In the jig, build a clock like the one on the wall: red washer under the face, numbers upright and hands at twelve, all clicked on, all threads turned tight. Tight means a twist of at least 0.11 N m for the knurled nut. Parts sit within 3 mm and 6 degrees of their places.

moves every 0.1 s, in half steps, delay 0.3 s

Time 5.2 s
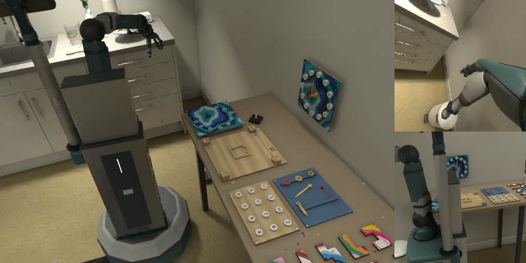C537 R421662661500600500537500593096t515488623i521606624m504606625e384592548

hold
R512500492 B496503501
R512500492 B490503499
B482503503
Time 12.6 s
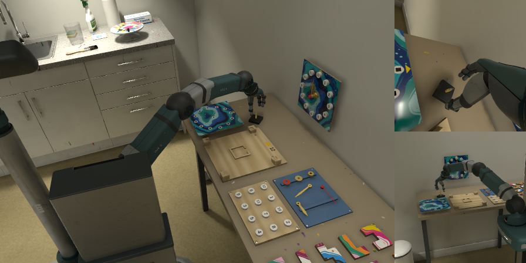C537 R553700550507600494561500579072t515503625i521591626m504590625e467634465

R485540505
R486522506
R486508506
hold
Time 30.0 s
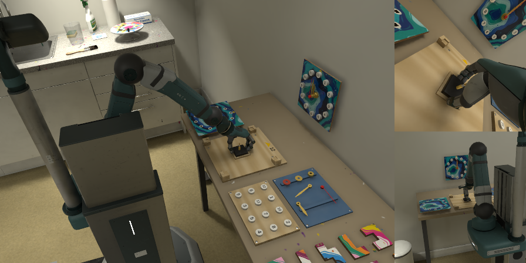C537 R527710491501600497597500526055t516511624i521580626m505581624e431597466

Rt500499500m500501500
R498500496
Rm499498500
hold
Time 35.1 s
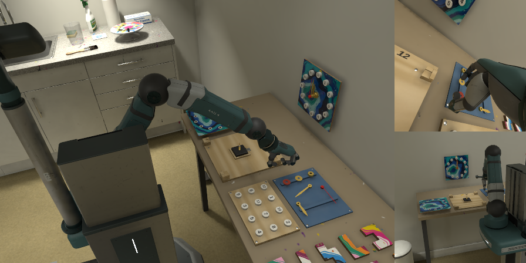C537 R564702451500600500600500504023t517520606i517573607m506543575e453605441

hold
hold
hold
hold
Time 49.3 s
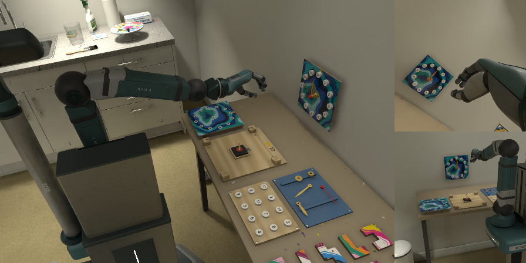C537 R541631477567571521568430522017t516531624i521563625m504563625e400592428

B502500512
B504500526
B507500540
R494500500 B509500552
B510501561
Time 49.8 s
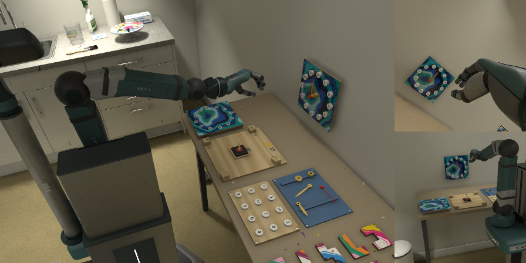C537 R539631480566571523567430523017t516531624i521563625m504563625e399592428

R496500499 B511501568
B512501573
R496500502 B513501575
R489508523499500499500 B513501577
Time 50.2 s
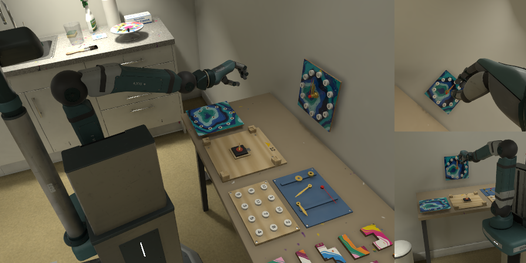C537 R525631504562571534563430534017t516531624i521563625m504563625e397592429

R481508532 B513501572
B511501566
B510501558
B508500547
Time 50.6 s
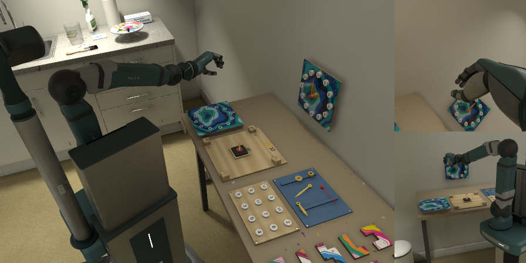C537 R504632530552571547553430547017t516531624i521563625m504563625e393592430

R485504516 B506500535
B503500522
R485500510 B502500510
R485500510 B506500502
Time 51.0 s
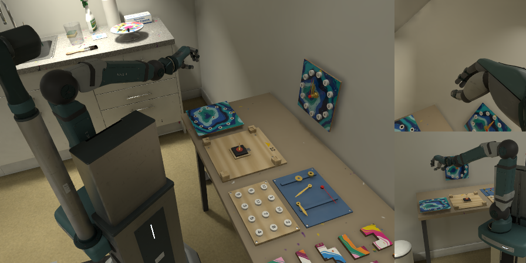C537 R481631546544571555545429555017t516531624i521563625m504563625e389592431

B516500499
B528500499
B540500500
B549500500
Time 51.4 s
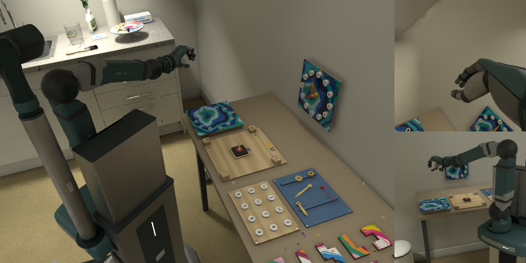C537 R479632549542571556544430556017t516531624i521563625m504563625e388592431

B556500500
R475500512 B562500500
B566500501
B566500501
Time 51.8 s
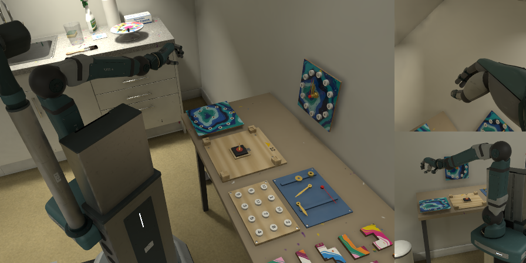C537 R464631560543571556543429556017t516531624i521563625m504563625e375592440

B565500500
B563500502
B556500501
B548500499
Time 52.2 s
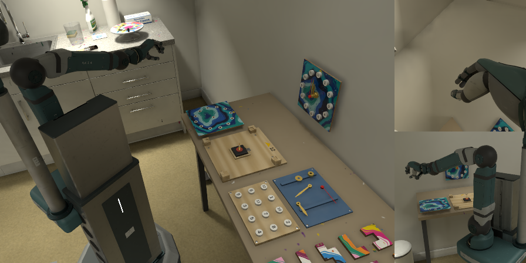C537 R438632580544571555543430557017t516531624i521563625m504563625e353592457

B538500499
B526500498
B515500499
B505500498
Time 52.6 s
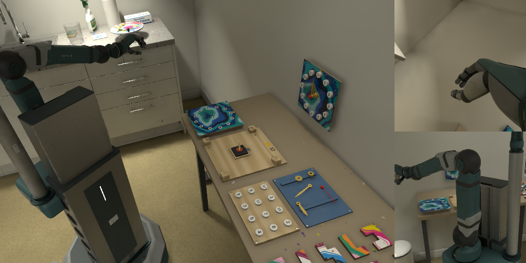C537 R418631595544571555543430556017t516531624i521563625m504563625e334592473

B502500491
B503500478
R515502490 B506500463
B508500450
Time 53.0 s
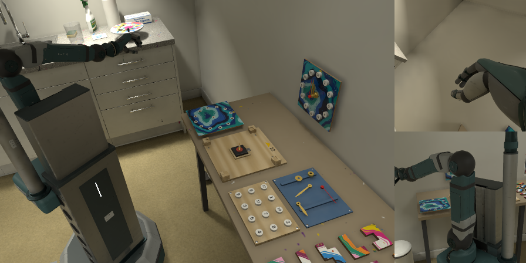C537 R414631598544571555544429555017t516531624i521563625m504563625e327592477

R516508501 B510499440
R513510507 B512499433
B513499427
R535504475 B511499422
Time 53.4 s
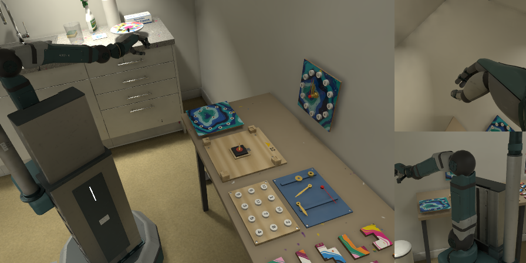C537 R426630588550570550550429550017t516531624i521563625m504563625e328592482

B510499421
R509500478 B511500424
B512500430
B511500439
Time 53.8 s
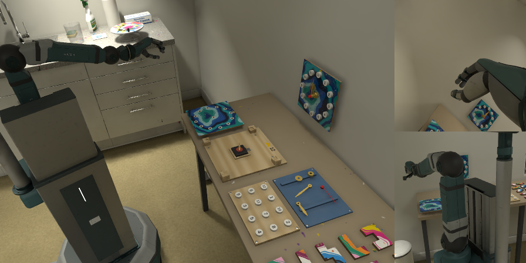C537 R445631575560571537560429538017t516531624i521563625m504563625e329591492

B510500449
R509502476 B508500460
B505501473
R508500477 B502501487
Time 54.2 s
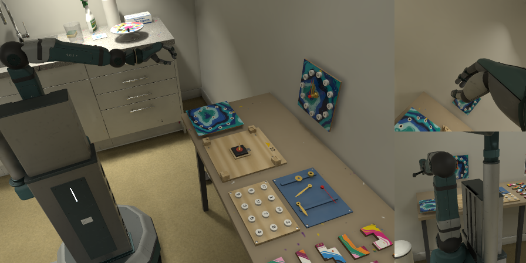C537 R459631556566571525566429525017t516531624i521563625m504563625e329591498

R508500477
hold
hold
R508502474
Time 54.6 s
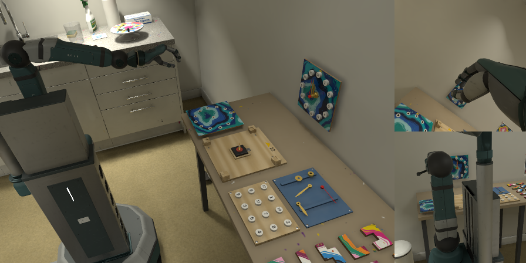C537 R463631550568571520568429521017t516531624i521563625m504563625e329591501

hold
hold
B500500500
R506508476e500506500
R508518477e500516500
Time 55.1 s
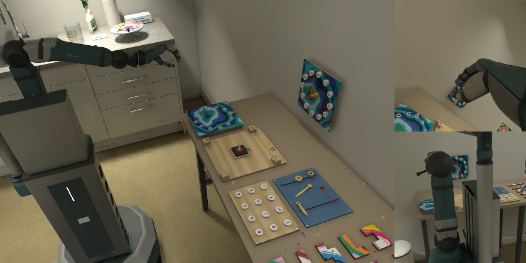C537 R463631550568571521568429521017t516531624i521563625m504563625e329591501

R508528477e500528500
R509536476e500536500
R508544474e500540500
R506552476e501542501
R508554477e503542500
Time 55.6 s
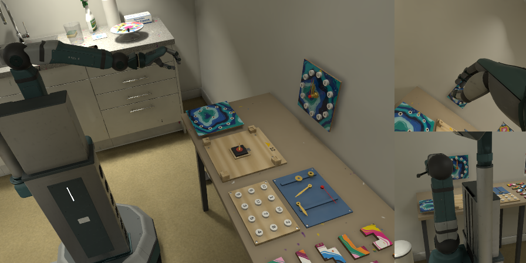C537 R463634550568571521568429521017t516531624i521563625m504563625e329595501

R508548477e501542501
R508542477e500542500
R506542476e499542499
R506544476e500542500
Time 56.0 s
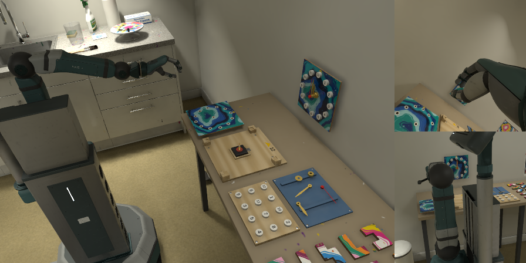C537 R463645550568571521568429521017t516531624i521563625m504563625e330603501

R508544477e500542500
R508542477e500542500
R506544479e500542500
R506542479e500542500
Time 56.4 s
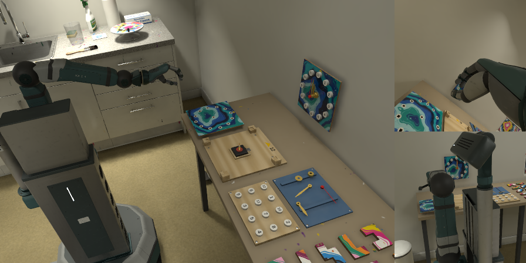C537 R463654550568571521568429521017t516531624i521563625m504563625e330612501

R506542479e500542500
R508544477e500542500
R508546477e500542500
R506544479e500542500
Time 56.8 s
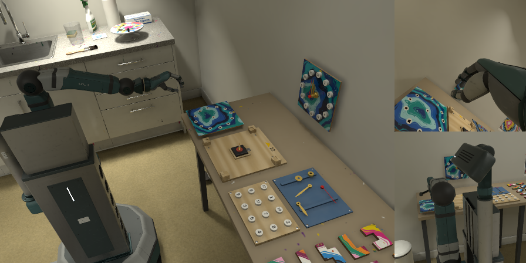C537 R463663550568571521568429521017t516531624i521563625m504563625e330622501

R506542479e500542500
R506542479e500542500
R506542479e500542500
R506542479e500542500
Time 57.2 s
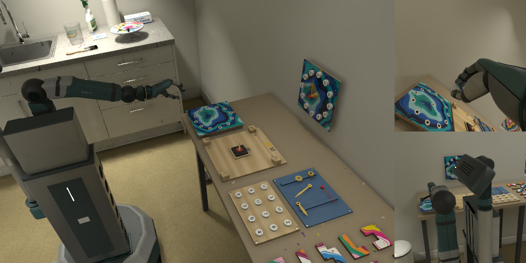C537 R463672550568571521568429521017t516531624i521563625m504563625e330631501

R506542479e500542500
R508544480e500542500
R506540481e500542500
R505534480e496542499
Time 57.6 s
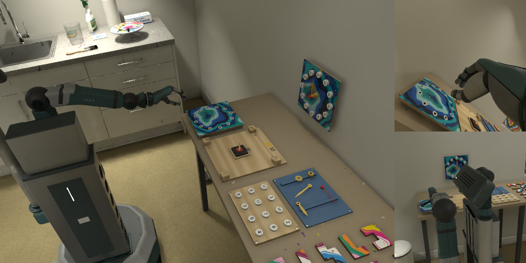C537 R463681549568571521568429521017t516531624i521563625m504563625e330640501

R505522480e496534499
R506512479e499518499
hold
R506504481
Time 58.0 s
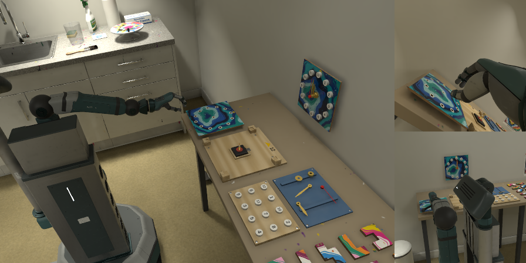C537 R463689550567571521568429521017t516531624i521563625m504563625e329649501

hold
hold
hold
R506502479
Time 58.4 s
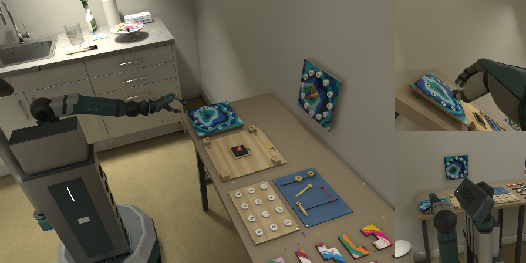C537 R463690550568571521568429521017t516531624i521563625m504563625e329651501

hold
R506502479
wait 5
R508514480503500491500
R511528480505500483500
R513540480509500476500
R515546481510500471500
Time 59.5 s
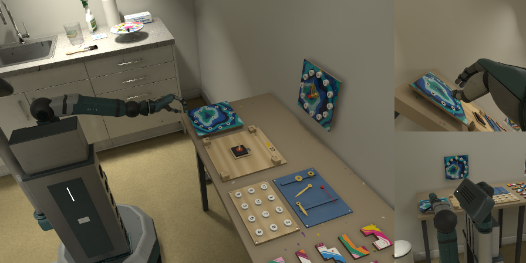C537 R463690549568570521567429521017t516531624i521563625m504563625e329651501

R515546481510500469500
R514542483509500470500
R512536484508500477500
R511532485504500484500
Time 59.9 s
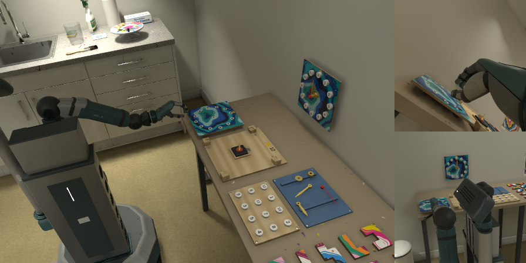C537 R466698549580555524553416516018t516531624i521563625m504563625e335651503

R512534487503500491500
R517536488503500494500
R525530491
R530522495
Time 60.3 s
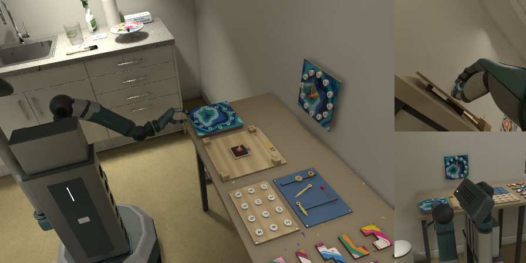C537 R467705549587541526539409512018t516531624i521563625m504563625e347652506

R534512496
R534504496
R534502496
R530502495
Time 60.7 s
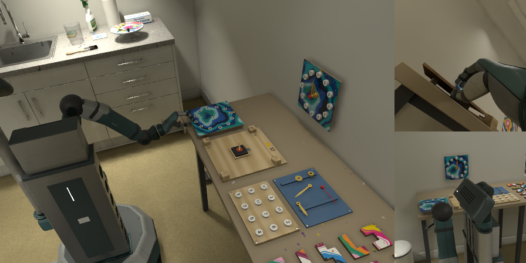C537 R472710550588539527538408511018t516531624i521563625m504563625e355654509

R521502492
hold
hold
hold
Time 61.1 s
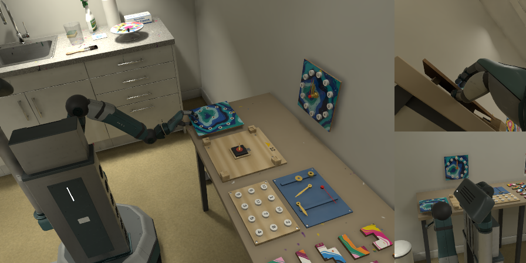C537 R478710552588539527538408511018t516531624i521563625m504563625e361656510

hold
Rt499505500i500496500m500495500
hold
Rt499500500i500496500m500495500
Rt500498500i500495500m500495500
Rm500495500
Ri500495500m500495500
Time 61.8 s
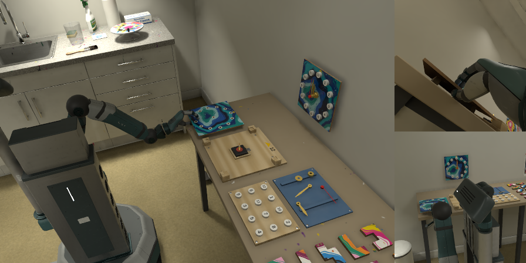C537 R478710552588539527538408511012t515533625i521561625m504560625e361656510

Ri500495500m500495500
Ri500495500m500496500
Rt501511497i500495498m500498498
Rt503529489i499485492m501493495
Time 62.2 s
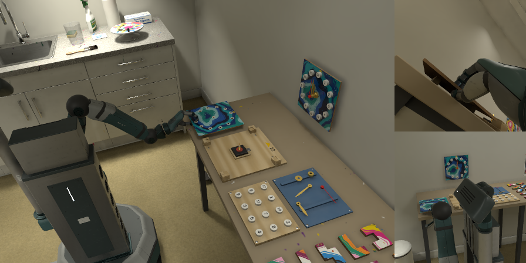C537 R478710552588539527537408511010t515530625i521556625m504554625e361656510

Rt506543477i498476485m501487492
Rt506544475i497472483m501484491
Rt506542475m500483490
Rt506541476
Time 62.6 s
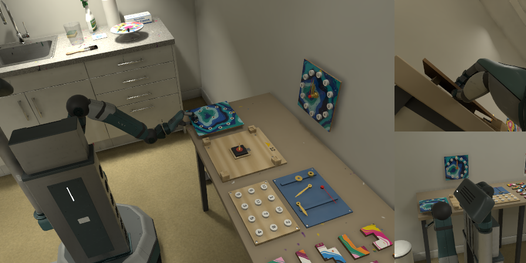C537 R478710552588539527537408511004t515534624i521552625m504553625e361656510

Ri497472483
hold
hold
R502504489501498496500
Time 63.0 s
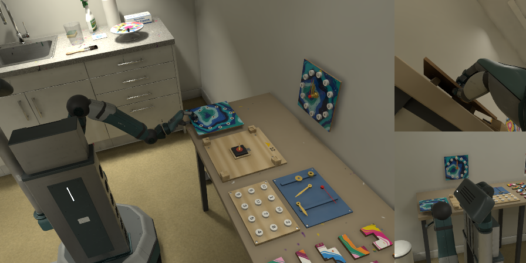C537 R478710552589537527536407511001t516536623i521552625m505553625e362656511

R502504489504498487500
R504502487507498484500
R504498487507500484500
R504496487505500483500
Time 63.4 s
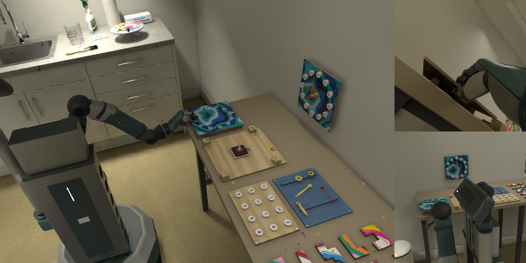C537 R478709552590534527533406510001t516536623i521552625m505553625e363657511

R502496489505500483500
R502498489505500483500
R504498490505500483500
R504496490506500481500
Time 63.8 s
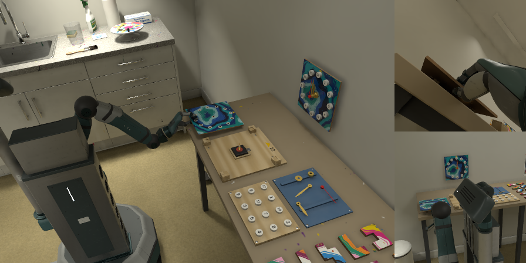C537 R478708552593521529520402506000t515537623i521552624m505552624e369659513

R504496490506498481500
R504496490506500481500t506538478i497471482m500483489
R503494491506500481500
R503494491506500481500
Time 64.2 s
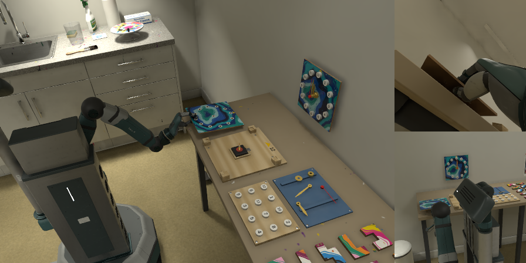C537 R478707552595508529507400502000t515538622i521552625m505553625e375663514

R503492491506500481500
R504488493506500481500
R503486494506500481500t506536479i497470480m501482488
R503482494506500481500
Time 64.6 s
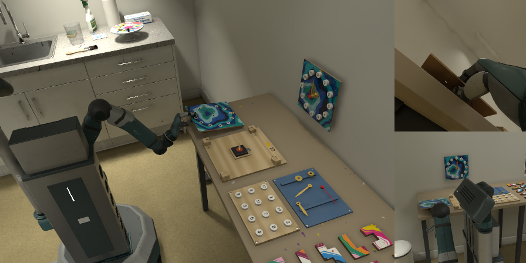C537 R478705551595493530494400497000t515539622i521553625m504553625e380666516

R501476496505500486500
R501462496503500491500t505535480i497469480m501481488
R500450494
R500446494
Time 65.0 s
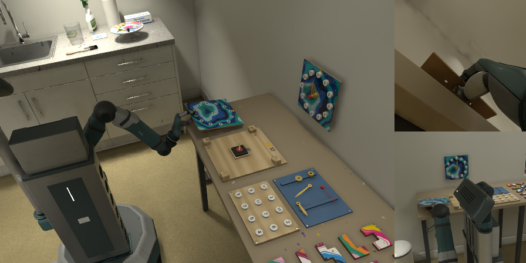C537 R478701551593480529481402493000t516540622i521553625m505553625e385670517

R500452497
R500472497
R501492496
hold
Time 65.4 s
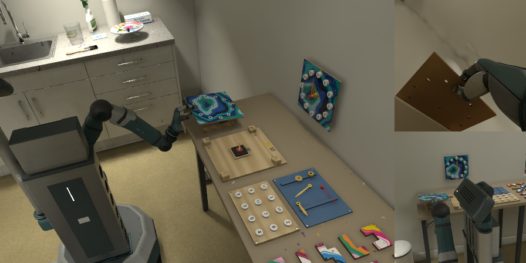C537 R478691551593477529478403492000t516540622i521554625m503553625e380666516

Rt504534481
hold
hold
hold
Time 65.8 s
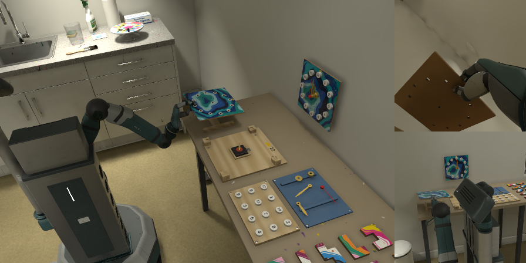C537 R478688551593477529478403492000t516540622i521554625m503553625e378665515

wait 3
B499500500
Rt503534482m502481487 B493500500
B481500500
B467500500
B456500500
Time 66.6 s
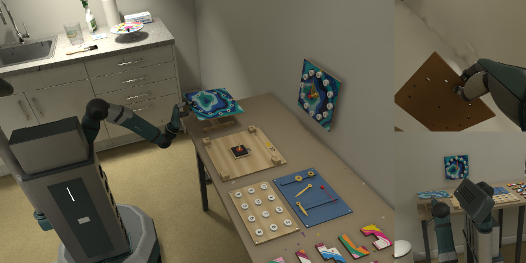C537 R478688551593477529478403492000t516540622i521553625m503553625e378665515

B447500500
B440500499
B437500499
B438500499
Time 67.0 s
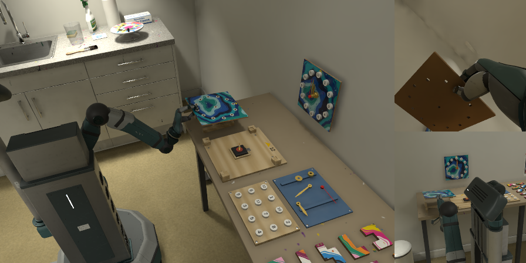C537 R482688539593477529478403492000t516539622i521553625m505553625e382665503

R500502500500500497500 B440500501
B446500500
B457500500
Rt503533482i497468479m501480486 B469500499
